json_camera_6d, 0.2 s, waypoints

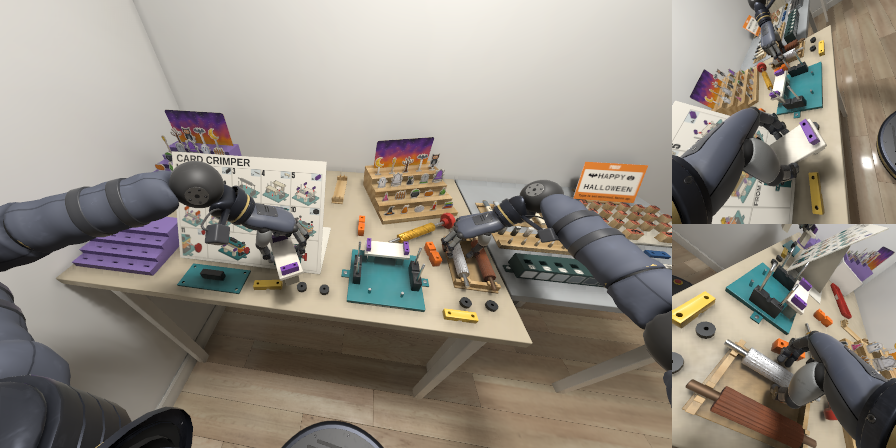R 348 82 628, 0 74 67, -99 -11 12, 36, tips 15 21 124, 24 72 125, 6 72 125, -10 40 66, -21 39 60. L -114 67 501, 0 75 67, -93 25 -28, 44, tips 15 -17 124, 23 -77 126, 7 -77 125, -10 -43 56, -22 -42 51. Base. Camera 521, 0 -74 -67
{"right": {"position": [0.348, 0.082, 0.628], "rotation": [-0.158, 0.660, -0.735, -0.987, -0.108, 0.115], "gripper": 0.036, "thumb": [0.015, 0.021, 0.124], "index": [0.024, 0.072, 0.125], "middle": [0.006, 0.072, 0.125], "ring": [-0.010, 0.040, 0.066], "little": [-0.021, 0.039, 0.060]}, "left": {"position": [-0.114, 0.067, 0.501], "rotation": [0.377, 0.615, -0.692, -0.926, 0.253, -0.280], "gripper": 0.044, "thumb": [0.015, -0.017, 0.124], "index": [0.023, -0.077, 0.126], "middle": [0.007, -0.077, 0.125], "ring": [-0.010, -0.043, 0.056], "little": [-0.022, -0.042, 0.051]}, "base": [0.000, 0.000, 0.000]}

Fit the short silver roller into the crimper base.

{"right": {"position": [0.348, 0.088, 0.633], "rotation": [-0.158, 0.661, -0.734, -0.987, -0.108, 0.116], "gripper": 0.027, "thumb": [0.015, 0.025, 0.124], "index": [0.024, 0.067, 0.125], "middle": [0.006, 0.067, 0.125], "ring": [-0.010, 0.040, 0.065], "little": [-0.021, 0.039, 0.060]}, "left": {"position": [-0.114, 0.067, 0.501], "rotation": [0.377, 0.615, -0.692, -0.926, 0.253, -0.280], "gripper": 0.030, "thumb": [0.017, -0.040, 0.119], "index": [0.022, -0.064, 0.124], "middle": [0.006, -0.065, 0.122], "ring": [-0.010, -0.043, 0.056], "little": [-0.021, -0.042, 0.051]}, "base": [0.000, 0.000, 0.000]}
